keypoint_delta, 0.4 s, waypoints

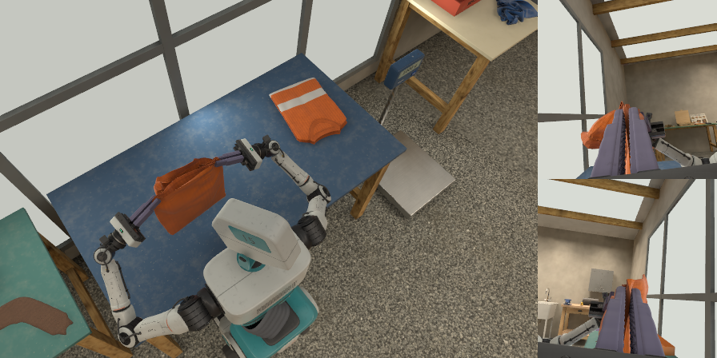R -156 1313 810, -78 -38 -49, -54 3 84, 7. L -362 1314 649, 68 -37 64, 68 -3 -74, 6. Base. Camera 1684, 2 87 49, 100 -3 0

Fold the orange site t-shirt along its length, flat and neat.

R509489496493516502499515495 L504491493507513501500514507 B500500500
